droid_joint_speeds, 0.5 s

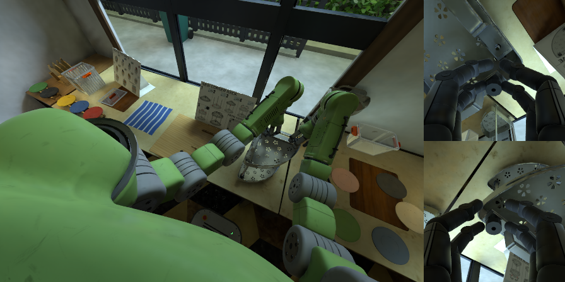R joints -1 23 40 55 106 164 -26, 602 -186 319, 0 1 -100, -68 74 0, 29, tips 19 -23 147, 18 22 147, -18 23 146, -18 -23 147. L joints -23 35 31 46 120 148 12, 599 -27 320, 0 0 -100, 66 75 0, 6, tips 18 13 144, 18 -9 143, -18 -18 146, -18 17 146. Torso joints 833. Base. Camera 98 30 905, 47 24 -85, 45 -89 0

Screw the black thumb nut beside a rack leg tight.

[0.01, 0.00, 0.12, -0.19, 0.22, -0.25, -0.76, 0.77, 0.000, 0.000, 0.000, 0.000, 0.000, 0.000, 0.000, 0.000, 0.000, 0.000, 0.000, 0.000, 0.03, 0.04, 0.09, -0.21, 0.12, -0.16, -0.88, 0.90, 0.000, 0.018, 0.007, 0.000, -0.025, 0.009, 0.000, -0.026, 0.009, 0.000, 0.026, 0.011, 0.000, 0.000, 0.000, 0.000]
